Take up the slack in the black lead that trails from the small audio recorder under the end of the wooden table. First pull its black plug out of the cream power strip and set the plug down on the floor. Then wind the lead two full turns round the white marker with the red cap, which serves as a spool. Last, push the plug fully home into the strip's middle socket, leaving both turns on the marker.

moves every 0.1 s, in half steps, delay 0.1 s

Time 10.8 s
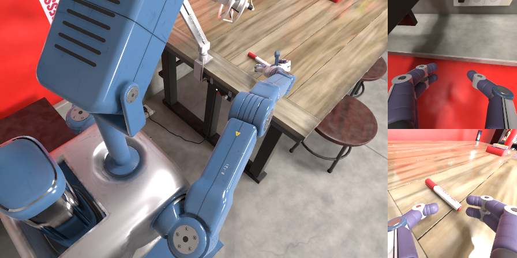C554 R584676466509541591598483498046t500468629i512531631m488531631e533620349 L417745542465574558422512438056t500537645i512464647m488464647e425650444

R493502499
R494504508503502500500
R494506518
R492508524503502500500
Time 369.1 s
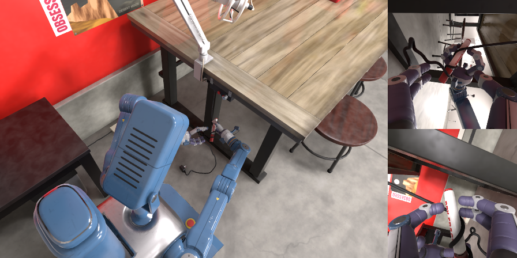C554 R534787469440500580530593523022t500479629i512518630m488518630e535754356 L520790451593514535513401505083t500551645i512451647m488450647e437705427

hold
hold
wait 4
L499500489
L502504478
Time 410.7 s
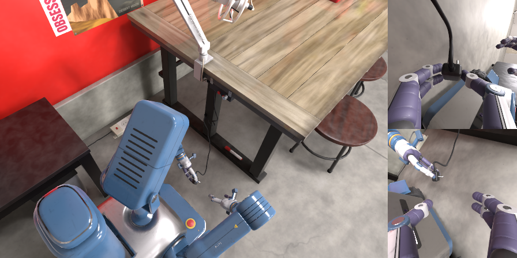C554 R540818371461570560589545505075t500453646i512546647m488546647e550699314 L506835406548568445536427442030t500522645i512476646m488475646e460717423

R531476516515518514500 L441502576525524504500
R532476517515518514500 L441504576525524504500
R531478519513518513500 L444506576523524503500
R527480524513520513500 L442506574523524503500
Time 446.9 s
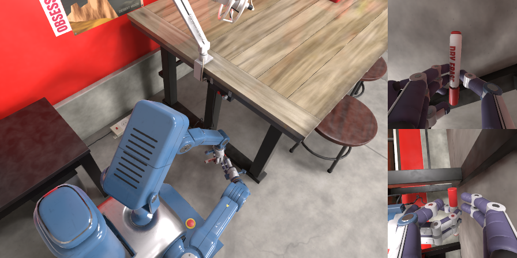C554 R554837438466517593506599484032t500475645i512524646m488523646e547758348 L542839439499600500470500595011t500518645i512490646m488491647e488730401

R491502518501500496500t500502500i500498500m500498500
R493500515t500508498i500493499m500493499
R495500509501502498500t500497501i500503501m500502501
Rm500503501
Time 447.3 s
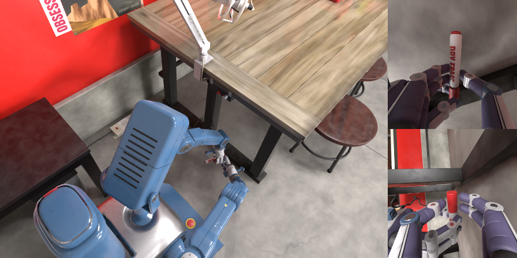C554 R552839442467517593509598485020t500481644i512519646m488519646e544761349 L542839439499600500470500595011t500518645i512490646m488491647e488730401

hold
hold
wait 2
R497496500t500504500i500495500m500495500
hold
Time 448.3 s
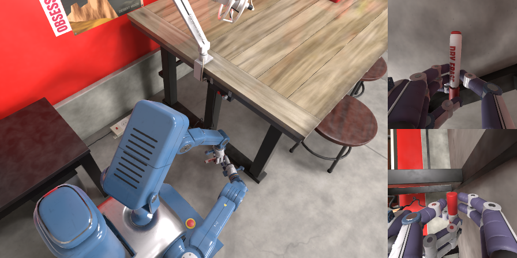C554 R552839443467517593509598485018t500482645i512517647m488517647e544761349 L542839439499600500470500595011t500518645i512490646m488491647e488730401

Rt500499500i500499500m500499500
Rt500504498i500497498m500496498
Rt500508497i500494498m500494497
Rt500511496i500493497m500492497
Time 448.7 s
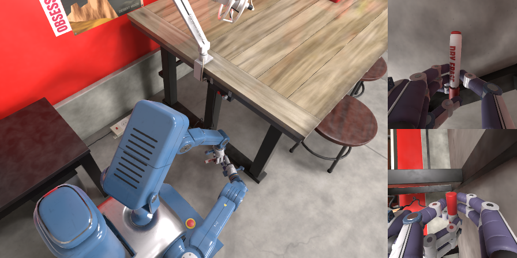C554 R552839443467517593509598485016t500482645i512515646m488515647e544761349 L542839439499600500470500595011t500518645i512490646m488491647e488730401

hold
Ri500493497m500492497
Ri500493498
hold
Lt500489496i500509496m500511495
Lt500496499i500503499m500504499
Lt500501500i500499500m500499500
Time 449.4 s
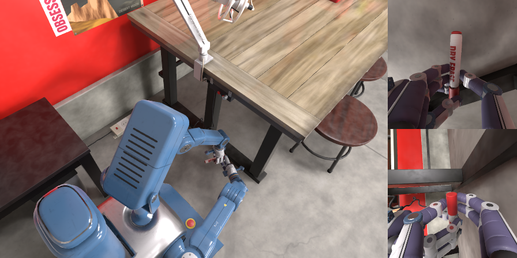C554 R552839443467517593509598485014t500484645i512515646m488515646e544761349 L542839439499600500470500595011t500519645i512490646m488491647e488730401

Lt500503500i500497500m500497500
Lt500505500i500495500m500495500
Lt500510500i500486500m500484500
Lt500507500i500488500m500486500
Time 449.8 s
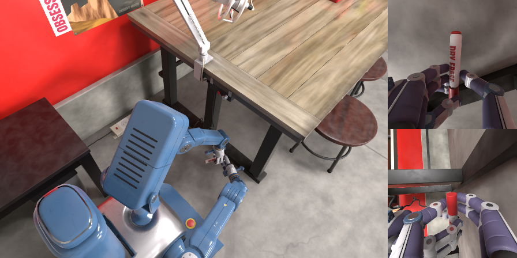C554 R552839443467517593509598485014t500484645i512514646m488514646e544761349 L542839439499600500470500595019t500523645i512486646m488487647e488730401

Lt500501500i500492500m500490500
Li500497500m500497500
Lt500497500
hold
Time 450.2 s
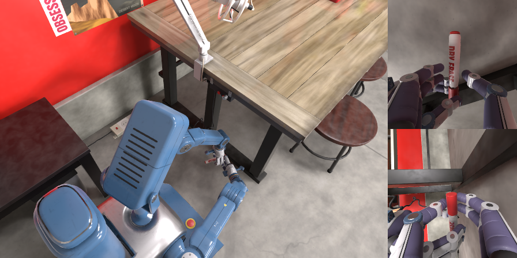C554 R552839443467517593509598485014t500484645i512514646m488514646e544761349 L542839439499600500470500595033t500526646i512476646m488476647e488730401

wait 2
L498496499
L498492499
L498482499
L497474498
L497462498
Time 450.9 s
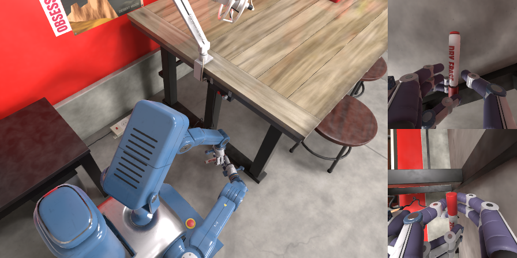C554 R552839443467517593509598485014t500484645i512514646m488514646e544761349 L542837439499600500470500595032t500525645i512476646m488476647e487729401

L497454498
L495450494497490500500
L487454487493478502500
L481460485492472501500
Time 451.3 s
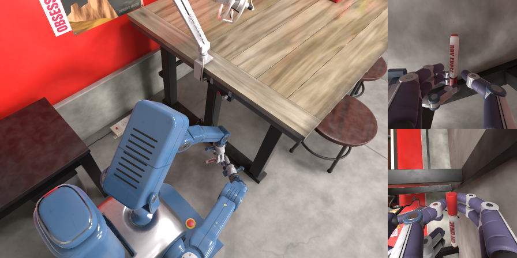C554 R552839443467517593509598485014t500484645i512514646m488514646e544761349 L541827438499600499465501594032t500525645i512476646m488476647e485721398

L478464486490468500500
L480466487490464500500
L480468490489464501500
L478466493489464501500
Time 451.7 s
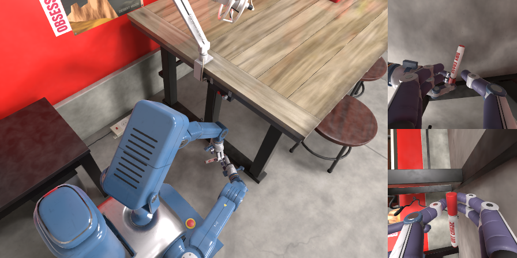C554 R552839443467517593509598485014t500484645i512514646m488514646e544761349 L537820435500600492443507582032t500525645i512476646m488476647e482715398

L478464496490464500500
L477464500490464500500
L479466501490464500500
L479464504490464500500
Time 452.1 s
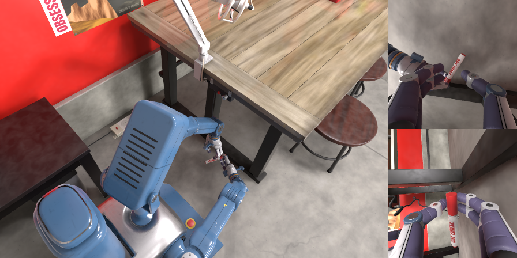C554 R552839443467517593509598485014t500484645i512514646m488514646e544761349 L532813435503599485423512563032t500525645i512476646m488476647e477708399

L479464507488464499500
L480466510488464499500
L480466510490466497500
L479466511490466497500
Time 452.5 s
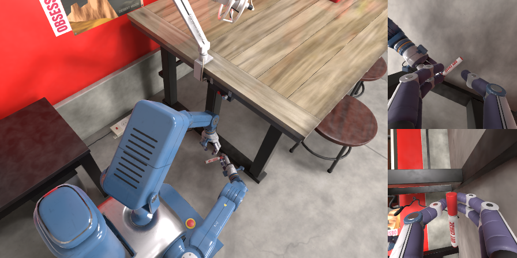C554 R552839443467517593509598485014t500484645i512514646m488514646e544761349 L529807436509597479411517542032t500525645i512476646m488476647e472705401

L477466513488464499500
L479466514488464499500
L480466512487466497500
L480468512487466497500
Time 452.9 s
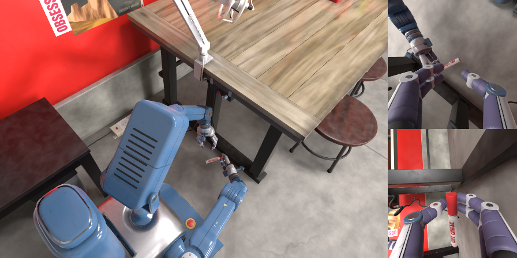C554 R552839443467517593509598485014t500484645i512514646m488514646e544761349 L524799439518595474403522513032t500525645i512476646m488476647e462699406

R498494499 L479470514487464497500
R500478503504496495500 L481472515487466497500
R501458508507494491500 L482472514485466496500
R505440514510494487500 L480474512485466496500
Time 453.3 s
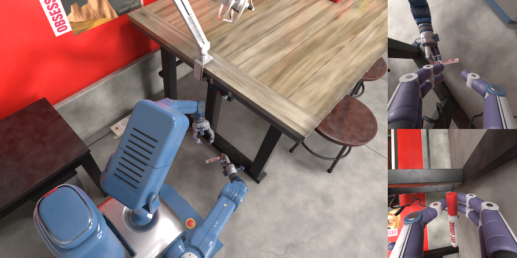C554 R552837443467516593511598486014t500484645i512514646m488514646e544760350 L521793442526592470404524488032t500525645i512476646m488476647e456696409

R505424519512492484500 L482474514485466496500
R506410522515490481500 L482476514482468497500
R504404521516490479500 L483478512482468497500
R506396522517492478500 L483478512482466497500
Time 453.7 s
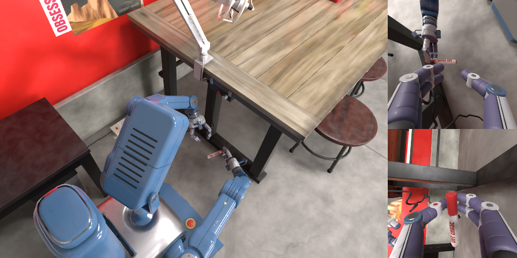C554 R553823447463512592522597496014t500484645i512514646m488514646e544752350 L518788445536587467410523463032t500525645i512476646m488476647e447695412

R506398522516492479500 L485480513484468498500
R506398522518494481500 L486484515481468498500
R507398521519494479500 L487486513481468498500
R505400519517496478500 L489488511481468498500
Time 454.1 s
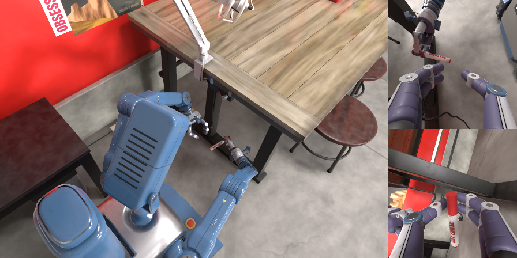C554 R555801452459507591537593509014t500484645i512514646m488514646e542741350 L515784448546582466423519439032t500525645i512476646m488476647e438694416

R505396519516498479500 L490488513481468498500
R502400520516498479500 L490490513480468497500
R502410517515498481500 L493492512481470498500
R502422514512500481500 L495496514481470498500
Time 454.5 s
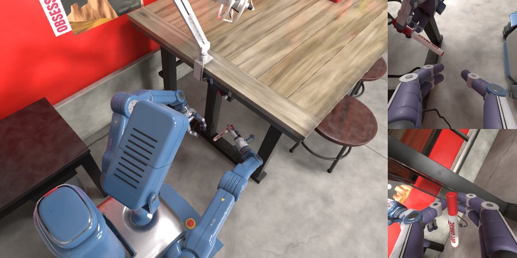C554 R556778458458502591552582522014t500484645i512514646m488514646e540730349 L513782451557575467442508419032t500525645i512476646m488476647e430695419

R501432508509502485500 L496498512480468500500
R499450504509502489500 L496500512480468500500
R499464504506500492500 L497500513480468500500
R499482502 L499504514480470500500
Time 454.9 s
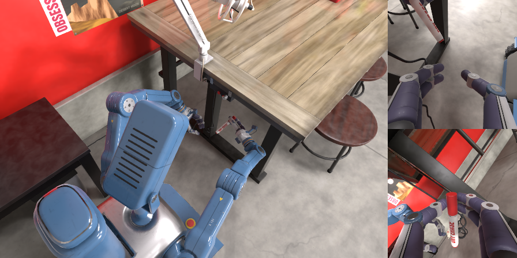C554 R557765460459501591560576527014t500484645i512514646m488514646e538725348 L513782454564571470460497408032t500525645i512476646m488476647e426697421

L502506514479468501500
L502510514480468502500
L502512514482468504500
L502512514482470504500
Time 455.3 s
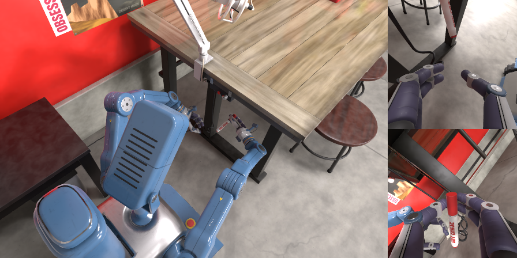C554 R557763460458500591561574528014t500484645i512514646m488514646e538725348 L513783457570567475482482403032t500525645i512476646m488476647e423698423

L503512512483472502500
L501512511486474502500
L499510507489478501500
L498508506492484501500
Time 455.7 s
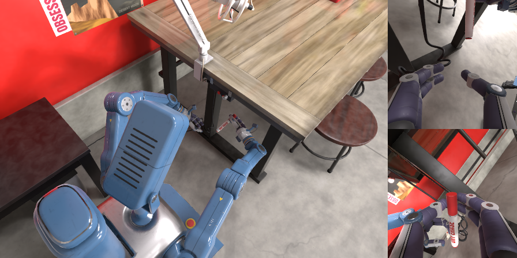C554 R557764460458500591561574528014t500484645i512514646m488514646e538725348 L514787461573566482505469405032t500525645i512476646m488476647e423700424

L499504504493490502500
L499500502
L498498499500498500500
hold
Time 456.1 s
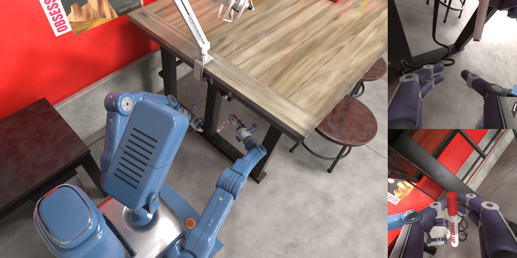C554 R557764460458500591561574528014t500484645i512514646m488514646e538725348 L514788462574566484511465407032t500525645i512476646m488476647e423700425

hold
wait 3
R495496496
hold
hold
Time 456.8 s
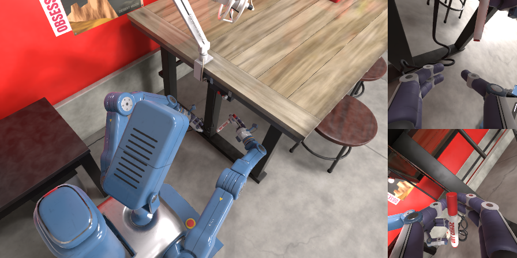C554 R557763460458500591561574528014t500484645i512514646m488514646e538724348 L514788462574565485512465407032t500525645i512476646m488476647e423700425

hold
R498502506496504499500 L498502499499496502500m500501500
R497504518490508497500 L498506496498490503500t500495499i500503499m500504499
R495506526485510496500t500510496i500493497m500493498 L496510492498484506500t500497500i500503500m500503500
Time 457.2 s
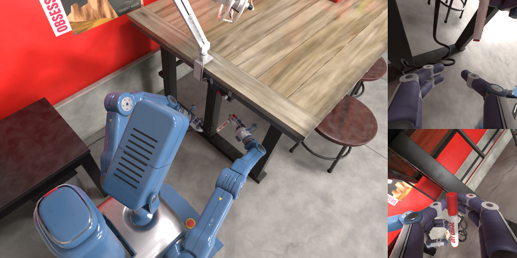C554 R557764462460503592562575525014t500484645i512514646m488514646e537724348 L515789462574566486514465407032t500525645i512476646m488476647e423700425

R494510534481512495500 L495512491498480509500t500494498i500504499m500505498
R493514538476514494500 L496514489495476509500t500500501i500501500m500501500
R491514541476516494500 L496516489495474509500
R488514539481512495500 L502520491497476510500t500502501
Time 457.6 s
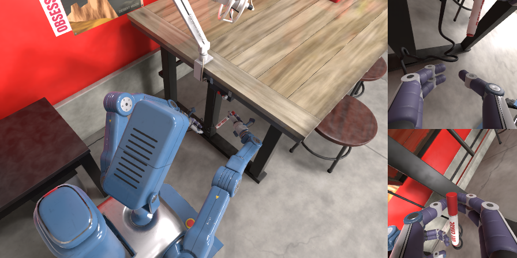C554 R556767470469518593566575508013t500484645i512514646m488515647e534725351 L514792460571570495530464412024t500521645i512479646m488480646e423698423

R486514535488508496500 L511524493498480509500i500500501
R485514526494504498500 L522528497499488504500
R484510518 L532528502
R488506506 L530522503
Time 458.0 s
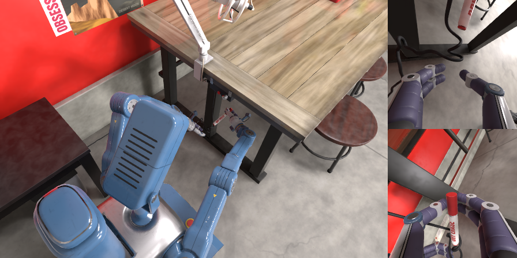C554 R554771478474526593568574499013t500484645i512514646m488515647e531732354 L519799459568573503542464417026t500522646i512479647m488479646e434697420

L522516502
L510506500
hold
hold
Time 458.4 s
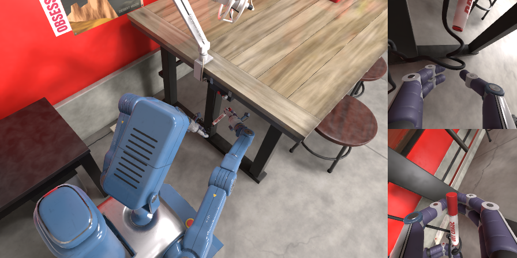C554 R554771479474526593568574499013t500484645i512514646m488515647e531733355 L522801460568573503542464417026t500522646i512479647m488479646e439698420

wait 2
R491500493500498500500
R486504495500496500500
R486508495499496502500
R488508493496496502500
R487508490
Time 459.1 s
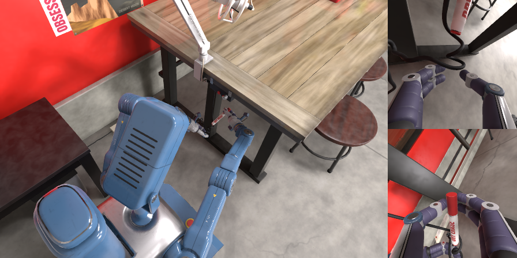C554 R552773479472526592567574500013t500484645i512514646m488515647e531734355 L522801460568573503542464417026t500522646i512479647m488479646e438698420

R486508489496498499500
R485506491497496500500
R487506490499496502500
R490504490
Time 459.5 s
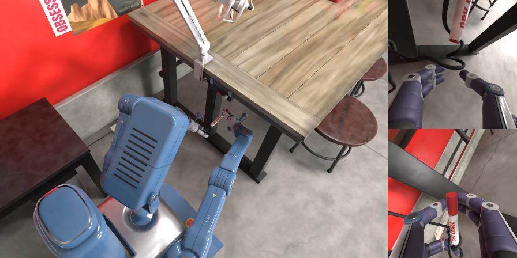C554 R550775478470529591567574499013t500484645i512514646m488515647e531735355 L522801460568573503542464417026t500522646i512479647m488479646e438698420

R492500491500498500500
hold
hold
hold
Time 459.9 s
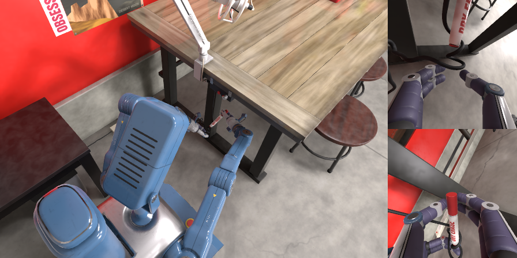C554 R550776478468529590567574500013t500484645i512514646m488515647e531736355 L522801460568573503542464417026t500522646i512479647m488479646e438698420

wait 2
R495500491500498500500
R493502489
R491502488500498500500
R490502490500496500500
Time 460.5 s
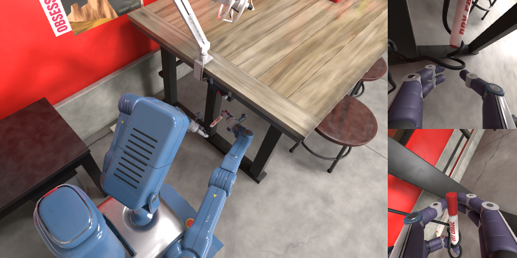C554 R549776478467529590567574500013t500484645i512514646m488515647e531735355 L522801460568573503542464417026t500522646i512479647m488479646e438698420

R489504491499496502500
R487506490499496502500
R486504489499494502500
R487506487
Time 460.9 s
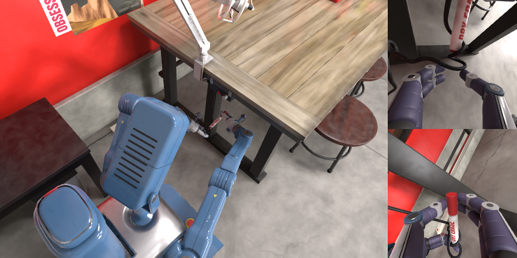C554 R548777477465529589566575502013t500484645i512514646m488515647e532737355 L522801460568573503542464417026t500522646i512479647m488479646e438698420

R489506489502496501500
R487502490502496501500
R490502490
R493502489500498500500
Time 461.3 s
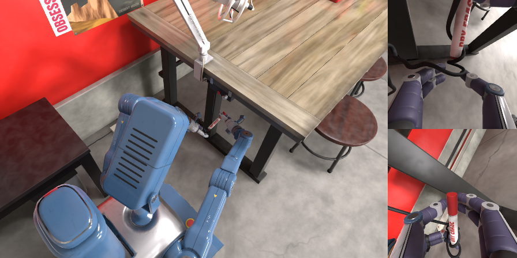C554 R546779477462529588565575504013t500484645i512514646m488515647e532738355 L522801460568573503542464417026t500522646i512479647m488479646e438698420

hold
hold
Lt500499500
R493498492
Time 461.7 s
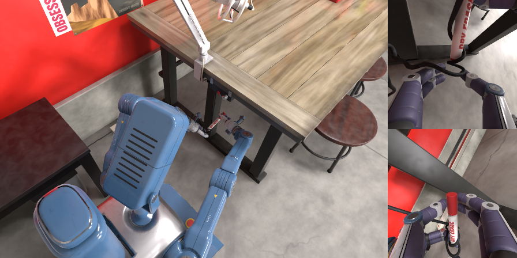C554 R546779476461529587565575504013t500484645i512514646m488514647e532738355 L522801460568573503542464417026t500523646i512479647m488479646e438698420

hold
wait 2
R495496491 Lt500501500
R492496491 L497496500
R490498490500498503500
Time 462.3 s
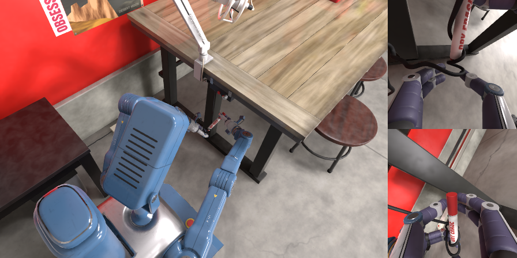C554 R546779476461529587565576504013t500484645i512514646m488514647e532738355 L522801460568573503542464417025t500522646i512479647m488479646e438698420

R490500490 L498494499
R492500491502498501500i500494498m500492497
R490500490500496500500
R490502490500496500500 L498498499
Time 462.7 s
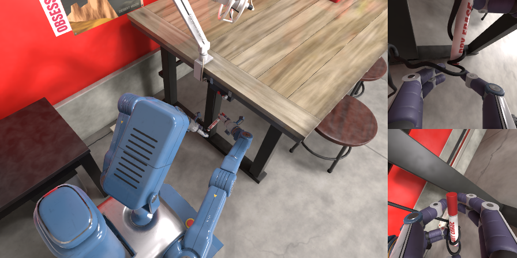C554 R545780476459528587564576506013t500484645i512514646m488515647e532738355 L521800460568573503542464417026t500523646i512479647m488479646e438698420

R490502490502496501500 Lt500499500
R490502490
R492502491502496501500
hold
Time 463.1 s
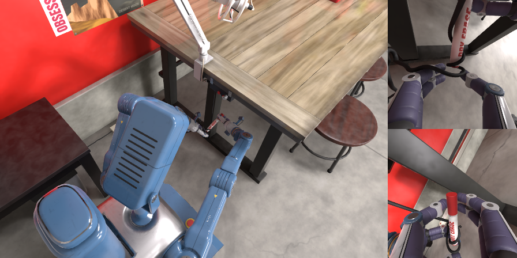C554 R544781475457527586564577507013t500484645i512514646m488514646e532739356 L521800460568573503542464417026t500522646i512479647m488479646e438698420

R493500492
hold
hold
hold
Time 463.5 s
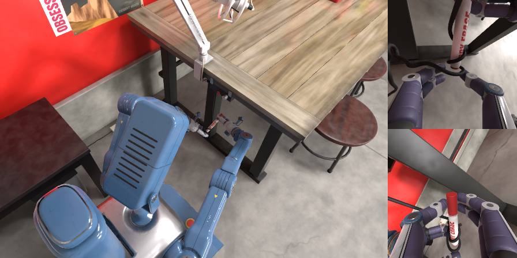C554 R543781475456527586563577508013t500484645i512514646m488514646e532740356 L521800460568573503542464417026t500522646i512479647m488479646e438698420

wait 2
R493498489
R491500488500498503500 Lt500501500
R490502490
R489506489502496501500
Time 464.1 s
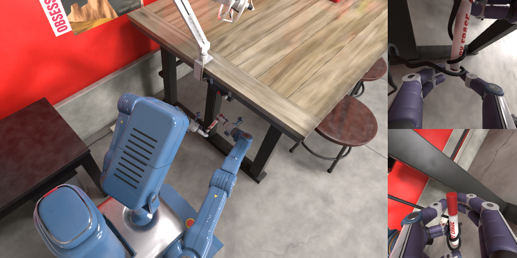C554 R543781474455527585562578509013t500484645i512514646m488514646e532739356 L521800460568573503542464417026t500522646i512479647m488479646e438698420

R484504488503494502500
R487504487
R487506487503496502500
R485506486
